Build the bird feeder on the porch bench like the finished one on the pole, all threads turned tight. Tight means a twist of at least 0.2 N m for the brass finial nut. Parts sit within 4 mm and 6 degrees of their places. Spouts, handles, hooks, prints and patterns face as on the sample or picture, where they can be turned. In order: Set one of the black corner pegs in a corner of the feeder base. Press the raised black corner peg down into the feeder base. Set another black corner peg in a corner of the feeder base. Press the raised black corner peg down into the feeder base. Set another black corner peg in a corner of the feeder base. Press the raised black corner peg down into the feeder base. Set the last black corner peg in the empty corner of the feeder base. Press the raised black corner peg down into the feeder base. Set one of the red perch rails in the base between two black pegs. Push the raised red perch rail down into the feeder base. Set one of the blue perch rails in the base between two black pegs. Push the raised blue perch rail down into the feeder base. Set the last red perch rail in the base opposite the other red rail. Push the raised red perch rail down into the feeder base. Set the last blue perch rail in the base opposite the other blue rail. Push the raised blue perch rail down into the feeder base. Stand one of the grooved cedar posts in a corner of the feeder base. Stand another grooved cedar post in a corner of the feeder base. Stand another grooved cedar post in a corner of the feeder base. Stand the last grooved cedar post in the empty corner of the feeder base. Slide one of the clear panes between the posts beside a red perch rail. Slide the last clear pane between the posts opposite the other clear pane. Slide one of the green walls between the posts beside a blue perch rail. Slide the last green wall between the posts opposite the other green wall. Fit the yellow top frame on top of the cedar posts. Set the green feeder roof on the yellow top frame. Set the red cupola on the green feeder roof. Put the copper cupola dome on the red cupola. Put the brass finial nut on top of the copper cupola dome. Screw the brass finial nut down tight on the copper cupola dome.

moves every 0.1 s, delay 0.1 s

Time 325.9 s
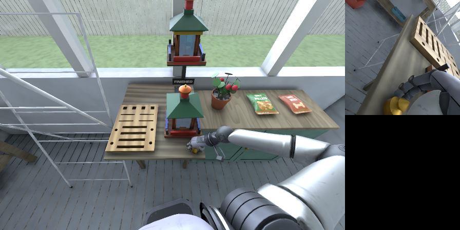C551 R528655316500600499403500524026t513520605i520558605m505558605r492534556e601574273 E485551

Rt500505500i500495500m500495500
Rt500501500m500495500
Rt500504499i500498499m500499499r500500499
Rt501509497i499497498m500498498r500500498
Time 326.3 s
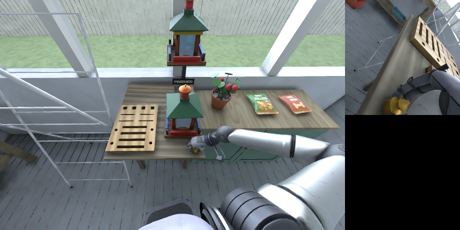C551 R528655316500600499403500524021t512521605i520554606m505554606r492534556e601574273 E485551

R500500499t501514496i499496498m500497498r500500497
R500500499t501512497i499495499
Ri499493498m500495498r500500498
Rr500500498
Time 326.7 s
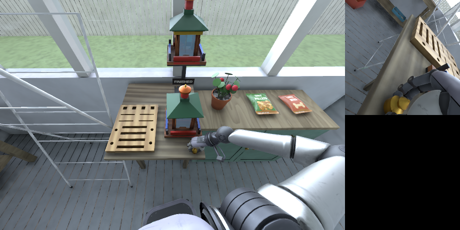C551 R529655316500600499403500524019t513524604i520555605m505554605r492534553e601574272 E485551

R499500500i499493498r500500498
hold
R499496500i499494499r500500498
R499490500
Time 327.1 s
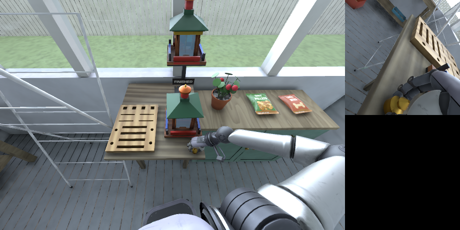C551 R529655316500600499403500524019t513523604i520555605m505554605r492534551e601574272 E485551

R498478500
R498466501r500501498
R496453505
R494445509
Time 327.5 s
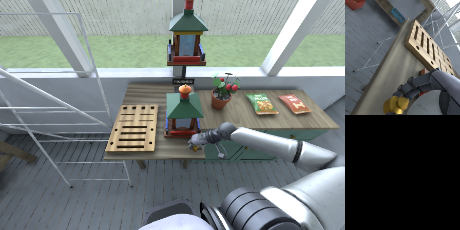C551 R528647317500600499403500524019t513523604i520555605m505554605r492534549e603578267 E485551

R490441515
R487441520m500496499r500501499
R485443525
R484445528
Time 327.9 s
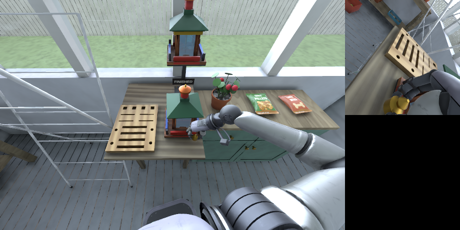C551 R525626322500600499403500524019t513523604i520555605m505554605r492535548e602577268 E485551

R484446531501500500500
R484446532
R484446533
R486447533
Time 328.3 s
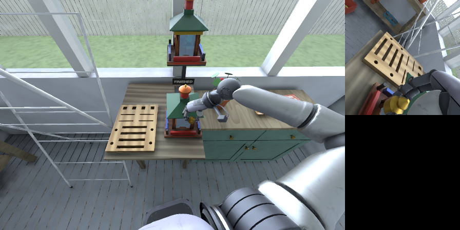C551 R520607333500600500403500524019t513523604i520555606m505554605r492536547e597561278 E485551

R487447534
R489447535
R490450537
R492455539
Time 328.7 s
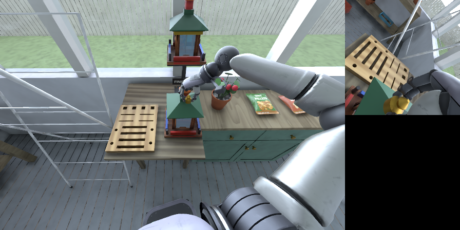C551 R516588346500600500403500524019t513523604i520555606m505554605r492536547e588548286 E485551

R494466539
R496481536
R498496528
R499506516
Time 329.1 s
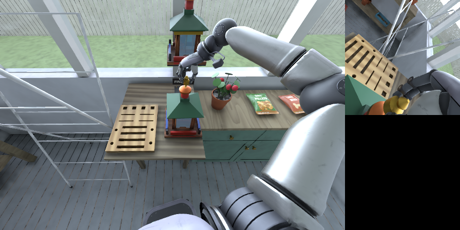C551 R514578359500600500403500524019t513523604i520555606m505554605r492536547e577542293 E485551

R500508506
hold
R500502499
hold
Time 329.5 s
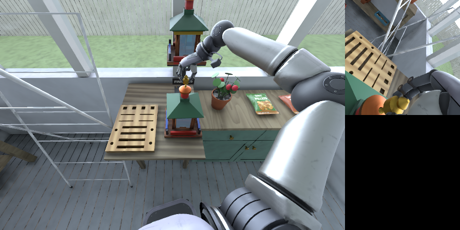C551 R514580362500600500403500524019t513523604i520555606m505554605r492536547e574542296 E485551

hold
hold
hold
R499501499498501501500
R499503499497500501500
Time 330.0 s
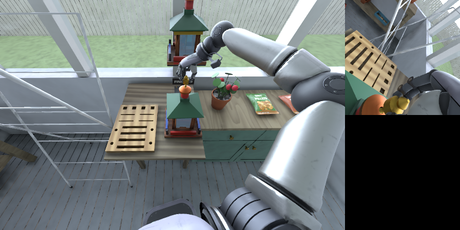C551 R514581362500600500403500524019t513523604i520555606m505554605r492536547e574542296 E485551

R499504500496500501500
R499504500
R499503499499500501500
R499503498
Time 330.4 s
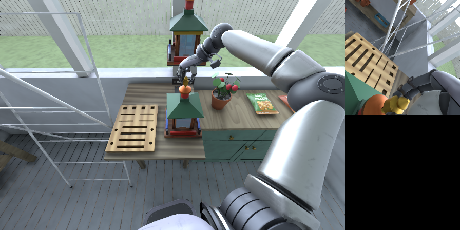C551 R514582363499600496403500524019t513523604i520555606m505554605r492536547e573543296 E485551

R500503498
R499503499
R499504499
R499504499
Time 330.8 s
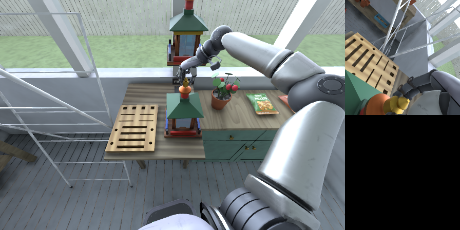C551 R514584363498600496403499524019t513523604i520555606m505554605r492536547e574544297 E485551

R499504499
R499504499
R498503499
R499499499
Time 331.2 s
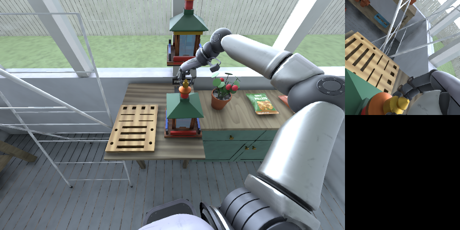C551 R514585363498600496403499525018t513523604i520554605m505553605r492536547e574544297 E485551

hold
hold
hold
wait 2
R498499499502508499500
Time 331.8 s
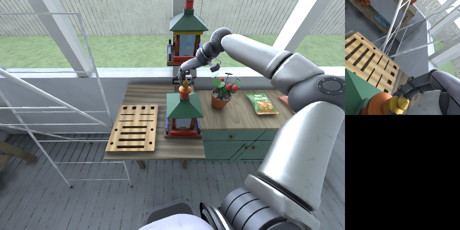C551 R514585362498600496403499524018t513523604i520554605m505553605r492536547e574544297 E485551

R497499499503517497500
R498499498503529497500
R498500499502539498500
R498500499501549499500
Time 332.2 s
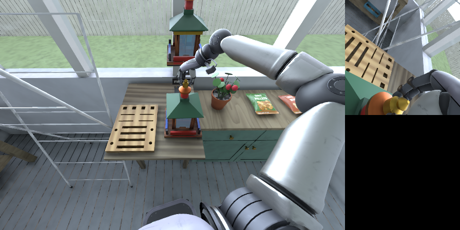C551 R514585362500600499409501541019t512523604i520554605m505553605r492536547e576541294 E485551

R497500499500557500500e479452475
R497500499500562500500
R498499500501564500500
R498499500501565499500e420450479
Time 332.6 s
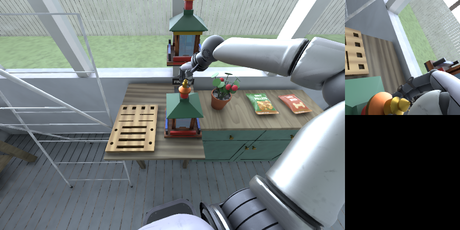C551 R513585362500600499453501588018t510522604i520553605m505553605r492536547e569526285 E485551

R498499500501565499500
R499499500501565499500
R499499500501565499500t505511497e426498504
R498499500501565499500
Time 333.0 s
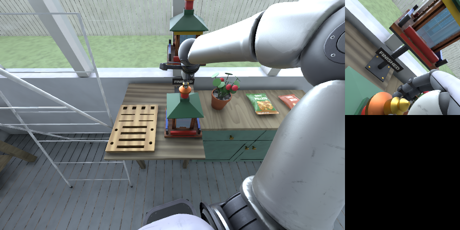C551 R514585362500600499529501596019t510522604i520554605m505554605r492536547e542512279 E485551

R498499500500565499500
R497499500500565499500e454528527
R497500500500563500500
R497500500500558500500
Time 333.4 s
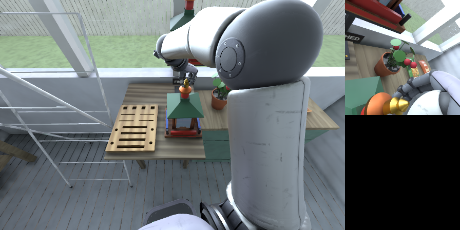C551 R515585363500600500589500546019t511522604i520553605m505553605r492536547e522517285 E485551

R497500500500550500500t503509498i500497499m500498499
R497500500499539500500t501503500i500499500m500499500
R498500500499528500500t500499500i500501500m500501500
R498500500499509500500t500497500i500502500m500501500
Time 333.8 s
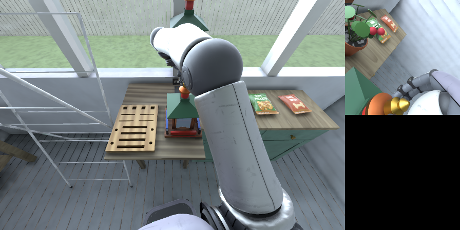C551 R514585363500600500599500483020t511522604i520554605m505555605r492536547e515529295 E485551

R498500499499491500500t500496500i500503500m500502500
R498500498500474500500t500496500i500504500m500503500e505480484
R498499498500462500500m500502499
R499499498500451500500
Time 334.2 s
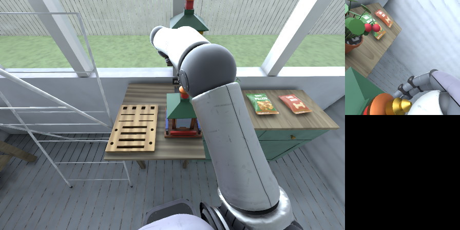C551 R514585363500600500599500486026t511519604i520557605m505558606r492536547e514529295 E485551

R499499498500443500500t501500500i500502500m500501500r500499503e524464469
R499499498500439500500r500499504
R499499498500437501500r500499505
R499499499500437501500t501501500m500501500r500499505e553480480
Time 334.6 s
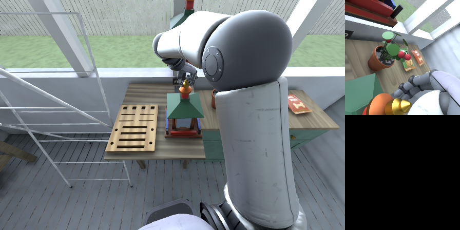C551 R514585363501600500587500549029t511518604i520560605m505559605r492535549e522517285 E485551

R499499499500436501500
R499499499500437501500r500500503
R499500499500437500500e580516504
R499500499500437500500r500500501
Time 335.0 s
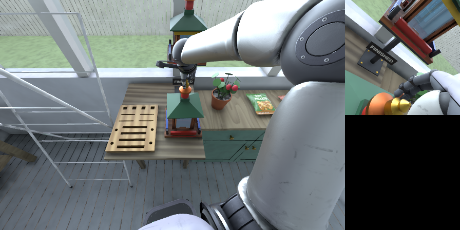C551 R514585363500600499527501596029t512518604i520560605m505560605r492534554e542512279 E485551

R499500500500436500500
R500499500500437501500
R501499501500437501500
R501499500501437501500
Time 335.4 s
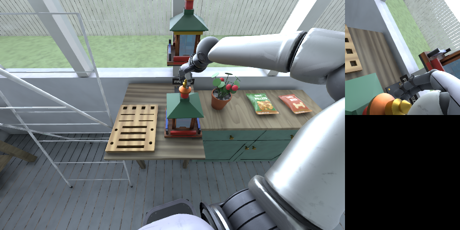C551 R513585362501600499451502587029t512518604i520560605m505560605r492534555e570526285 E485551

R501499500501436501500
R500499499501436501500
R499499499500436501500t500504500i500495500m500496500
R498500499500442501500t500505500m500495500
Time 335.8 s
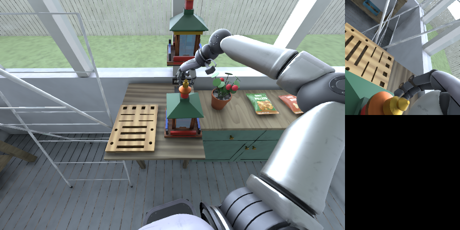C551 R514585362501600499404501528029t512518604i520560605m505560605r492534555e574543295 E485551

R497500499500449501500i500495500m500495500
R498499499501460501500t500504500i500494500m500495500
R499499498501472500500t500501500i500499500m500499500
R500499498500491500500t500505499i500497499m500499499r500500499
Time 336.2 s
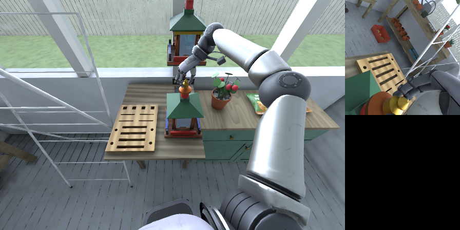C551 R514585362500600499406499465021t513521605i520555606m505555605r492534555e561548305 E485551

R500500498500509499500t501510497i499495498m500498498r500500497
R500499499500526499500t501512496i499494498m500496498e527496487
R500499498501538499500t501511497
R499498498501548500500t502511497i499493498r500500498
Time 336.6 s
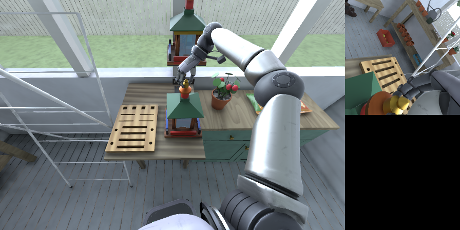C551 R514585362500600499406500467018t512523604i520555605m505553604r492534553e562548305 E485551

R499498498501556500500r500500498
R499498498500560500500r500500498
R498498498500562500500t504510498r500500498
R497499498500562501500e502463471
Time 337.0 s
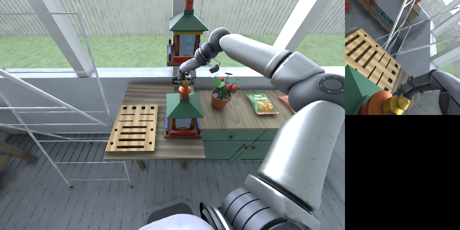C551 R514586363501600500405501531018t511524604i520555605m506553604r492534551e574542295 E485551

R497499498501562500500t505511498r500500498
R497498498501562500500
R498498499501562500500e438442475
R498498499501562500500t506512497r500501499
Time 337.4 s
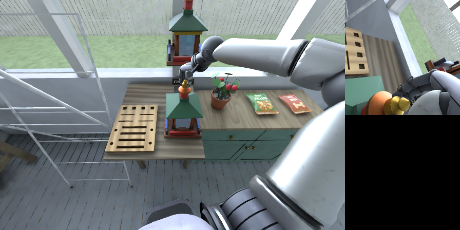C551 R513586362500600499452501588018t510523604i520554605m506553604r492534549e569526285 E485551

R498498499501563499500e419465486
R498498500501563499500
R497498501501563498500
R497498501501563499500t506511497r500501499
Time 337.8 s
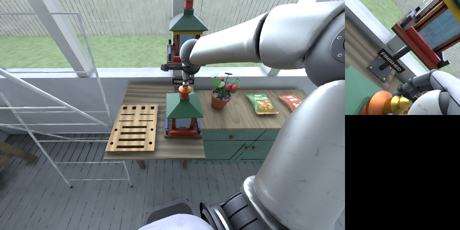C551 R514586362499600499526501597018t511524604i520554605m506553604r492535548e544512280 E485551

R497498501500563499500e444517517
R497498501500562499500
R497498501500561499500
R496498501500556499500e471534530
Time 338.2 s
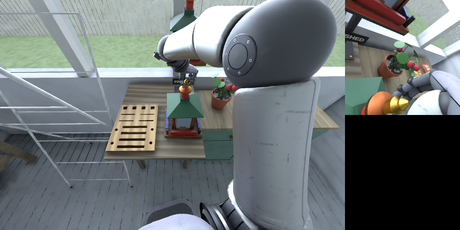C551 R515585362499600499586501551018t511523604i520554605m506553604r492536547e523516285 E485551

R496498501500550499500t505509498i499496499m500498500e482534530
R497499501500539499500t502503500i500499500m500499500
R497499501500529499500t500499500i500501500m500500499
R498499500500517500500t500498500i500502500m500501499
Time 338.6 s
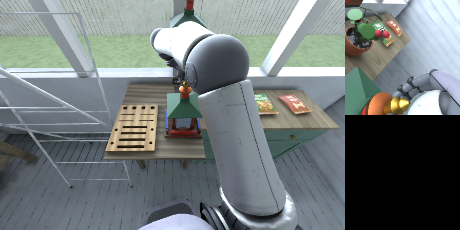C551 R514585362500600500600500491019t511523604i520554605m506554605r492536547e516527294 E485551

R498499499499508500500t500497500i500503500m500502499
R498499499t500496500i500504500m500502500
Rm500502500
Rt500498500
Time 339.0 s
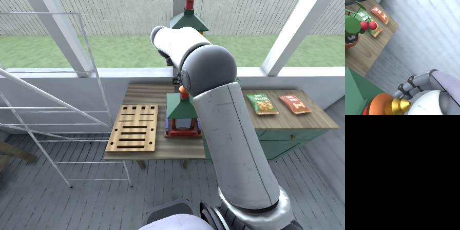C551 R514585362500600500597500476025t511519605i520557605m506557604r492536547e515531297 E485551

R499499498500498500500
R499499498500492500500
R499499498501484500500
R499499498501472500500t501500500r500499503
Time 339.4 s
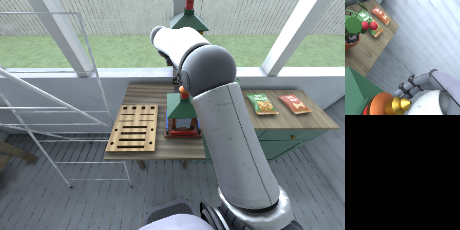C551 R514585362500600499598500479029t511518605i520559605m506558604r492536547e515530296 E485551

R500499498500462500500
R500498498500451500500e519468472
R500499498500444500500
R499499499500440500500m500501500r500499502
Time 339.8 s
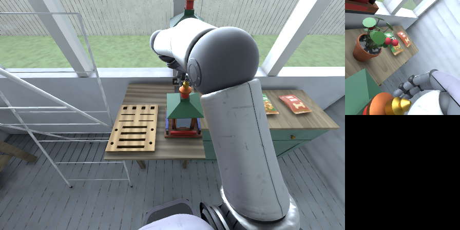C551 R514585362500600500598500521029t511518605i520559605m506558604r492535550e518521289 E485551

R499499498500439500500t501501500i500501500m500501501r500499503e546476477
R499499499500438501500r500499504
R499499499500438501500m500501501r500500503
R499500499500438501500r500500503
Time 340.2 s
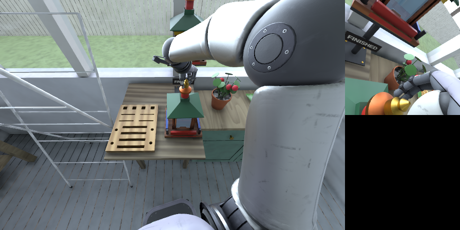C551 R514585362500600500557500582029t512518605i520560605m506559605r492534553e533512280 E485551

R499500499500438500500e579519506
R498500499500438500500
R499499500501438500500
R500499500501438501500
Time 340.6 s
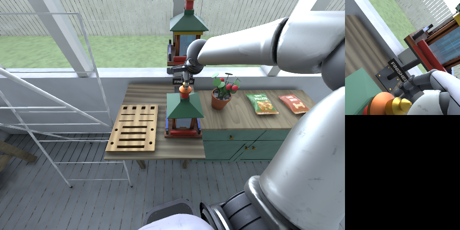C551 R514585362500600499484501599029t512518605i520560605m506560606r492534555e559517281 E485551

R501499501501438500500
R501499500500438500500
R501499500500438500500
R500499499500437501500
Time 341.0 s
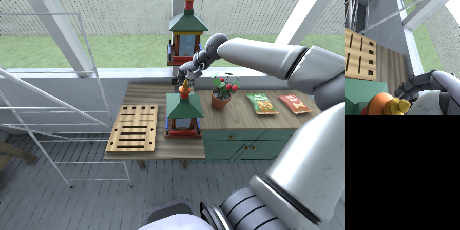C551 R514585362501600499421501561029t512518605i520560605m506560606r492534556e576537290 E485551

R499499499501438501500t500505500i500495500m500495500
R498500499501443501500m500494500
R498500499501450501500t500505500i500494500m500494500
R498499499500460500500t500505500i500494500m500495500
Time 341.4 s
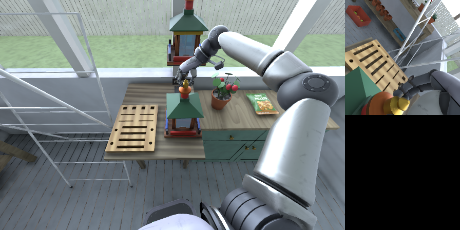C551 R514585362500600500400500491022t512522605i520557605m506556606r492534556e568546301 E485551

R499499498500472500500t500503499i499498499m500499499
R500499498500490500500t500508498i499497499m500497498r500500498
R500500498500509500500t500511497i499496499m500497498
R500499499500526499500t500509498i499497499r500500497e527497487
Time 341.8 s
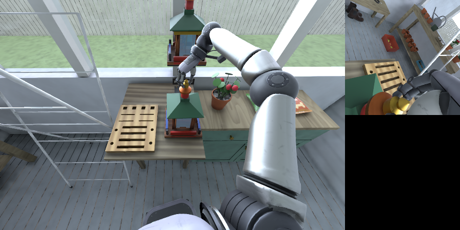C551 R514585362499600500411499454020t513522605i520555605m506554605r492534555e558548307 E485551

R500499499500538499500
R499499499501549499500r500500498
R499499499501556500500r500500498
R499499497501560501500t503508498i500495499r500500498
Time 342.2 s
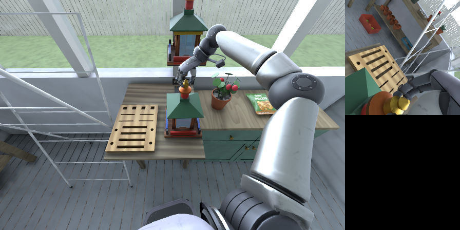C551 R514586362501600500400501494019t511523604i520555605m506554605r492534552e569546301 E485551

R498498497500562501500t504509498r500500498
R498499497500562501500t504510498i499494499m499496499r500500498e502463470
R497499498500562500500t504510497r500500498
R497499498501562500500t505510497r500501498
